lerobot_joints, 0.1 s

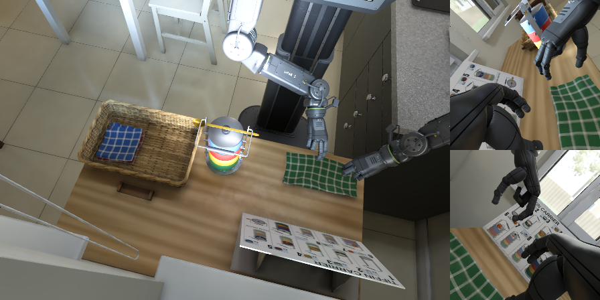R joints 15 11 -88 84 -49 -63 94, 339 88 145, 38 11 -92, 88 26 40, 58, tips 12 4 104, 20 75 105, 5 75 105, -8 33 55, -18 33 50. L joints 75 50 -134 97 -16 -1 80, 402 201 183, 1 -1 -100, -45 89 -1, 42, tips 12 -12 104, 20 -66 105, 5 -66 105, -8 -34 55, -18 -32 50. Torso joints 942. Base. Camera 839 -158 1069, -42 -6 -91, -22 97 4
{"right_j1.pos": 14.9, "right_j2.pos": 10.8, "right_j3.pos": -88.1, "right_j4.pos": 83.8, "right_j5.pos": -48.8, "right_j6.pos": -62.9, "right_j7.pos": 93.6, "right_grip.pos": 72, "right_thumb_x.pos": 12.4, "right_thumb_y.pos": 4.1, "right_thumb_z.pos": 104.5, "right_index_x.pos": 19.8, "right_index_y.pos": 75.1, "right_index_z.pos": 105.2, "right_middle_x.pos": 5.5, "right_middle_y.pos": 74.9, "right_middle_z.pos": 105.1, "right_ring_x.pos": -8.0, "right_ring_y.pos": 33.5, "right_ring_z.pos": 55.2, "right_little_x.pos": -17.6, "right_little_y.pos": 32.9, "right_little_z.pos": 50.1, "left_j1.pos": 74.8, "left_j2.pos": 50.4, "left_j3.pos": -134.3, "left_j4.pos": 97.3, "left_j5.pos": -15.9, "left_j6.pos": -0.7, "left_j7.pos": 80.3, "left_grip.pos": 52, "left_thumb_x.pos": 12.0, "left_thumb_y.pos": -12.1, "left_thumb_z.pos": 104.3, "left_index_x.pos": 19.8, "left_index_y.pos": -66.2, "left_index_z.pos": 105.1, "left_middle_x.pos": 5.3, "left_middle_y.pos": -66.3, "left_middle_z.pos": 105.3, "left_ring_x.pos": -8.2, "left_ring_y.pos": -33.5, "left_ring_z.pos": 55.4, "left_little_x.pos": -18.3, "left_little_y.pos": -32.2, "left_little_z.pos": 49.6, "t1.pos": 942.2, "forward.pos": 0.0, "left.pos": 0.0, "turn_left.pos": 0.0}

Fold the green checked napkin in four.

{"right_j1.pos": 12.7, "right_j2.pos": 8.7, "right_j3.pos": -90.5, "right_j4.pos": 81.7, "right_j5.pos": -57.5, "right_j6.pos": -65.8, "right_j7.pos": 98.2, "right_grip.pos": 78, "right_thumb_x.pos": 12.4, "right_thumb_y.pos": 2.3, "right_thumb_z.pos": 104.5, "right_index_x.pos": 19.8, "right_index_y.pos": 77.5, "right_index_z.pos": 105.1, "right_middle_x.pos": 5.5, "right_middle_y.pos": 76.6, "right_middle_z.pos": 105.1, "right_ring_x.pos": -8.0, "right_ring_y.pos": 33.4, "right_ring_z.pos": 55.2, "right_little_x.pos": -17.5, "right_little_y.pos": 33.2, "right_little_z.pos": 50.1, "left_j1.pos": 80.0, "left_j2.pos": 47.8, "left_j3.pos": -138.2, "left_j4.pos": 97.5, "left_j5.pos": -17.2, "left_j6.pos": 5.7, "left_j7.pos": 78.6, "left_grip.pos": 53, "left_thumb_x.pos": 12.1, "left_thumb_y.pos": -12.3, "left_thumb_z.pos": 104.3, "left_index_x.pos": 19.8, "left_index_y.pos": -66.4, "left_index_z.pos": 105.1, "left_middle_x.pos": 5.2, "left_middle_y.pos": -66.8, "left_middle_z.pos": 105.3, "left_ring_x.pos": -8.2, "left_ring_y.pos": -33.5, "left_ring_z.pos": 55.4, "left_little_x.pos": -18.0, "left_little_y.pos": -32.6, "left_little_z.pos": 49.1, "t1.pos": 942.2, "forward.pos": 0.0, "left.pos": 0.0, "turn_left.pos": 0.0}
